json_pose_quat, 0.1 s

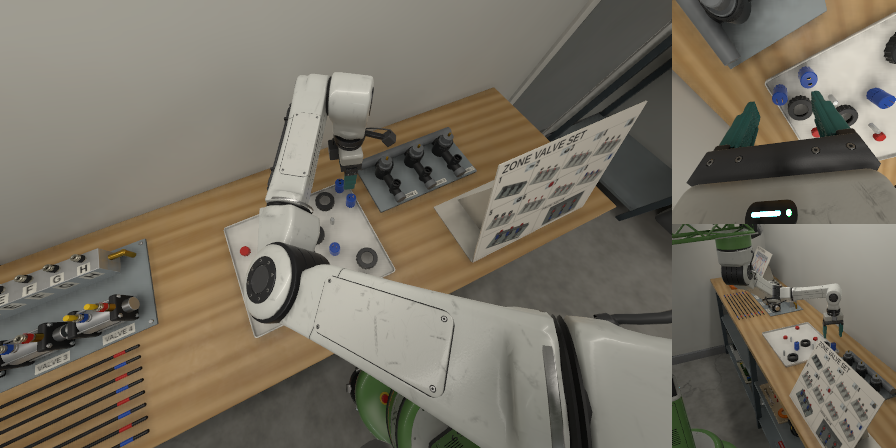R 795 -26 117, 0 0 -100, -94 34 0, 73. Base. Head -28 68. Camera 492 168 629, 33 -18 -93, -47 -88 0
{"arm": {"position": [0.795, -0.026, 0.117], "rotation": [0.000, -0.575, 0.818, -0.002], "gripper": 0.073}, "base": [0.000, 0.000, 0.000], "head": [-0.490, 1.187]}

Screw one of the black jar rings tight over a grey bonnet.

{"arm": {"position": [0.794, 0.025, 0.109], "rotation": [0.000, -0.576, 0.818, -0.001]}, "base": [0.000, 0.000, 0.001], "head": [-0.490, 1.185]}
